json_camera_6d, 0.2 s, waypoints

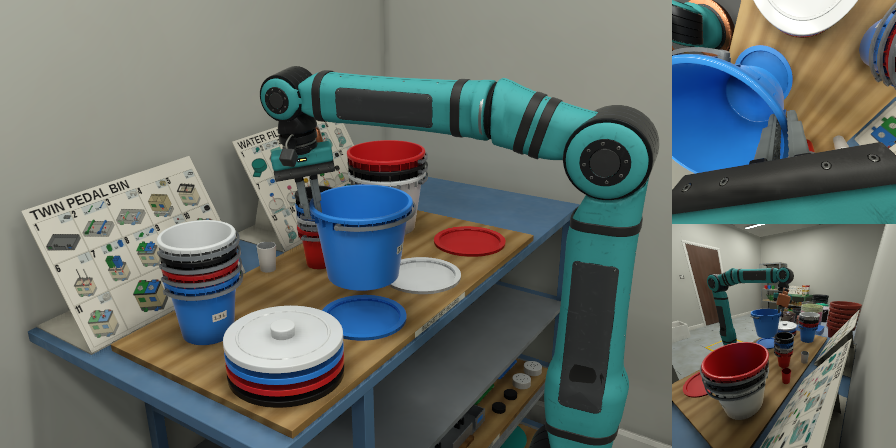R -44 -28 1357, 17 91 38, -98 18 2, 10. Camera 722, -4 -93 -37
{"arm": {"position": [-0.044, -0.028, 1.357], "rotation": [0.047, 0.374, -0.926, -0.984, 0.176, 0.021], "gripper": 0.010}}

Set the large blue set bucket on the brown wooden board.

{"arm": {"position": [-0.046, 0.017, 1.360], "rotation": [0.019, 0.373, -0.928, -0.985, 0.167, 0.047], "gripper": 0.008}}
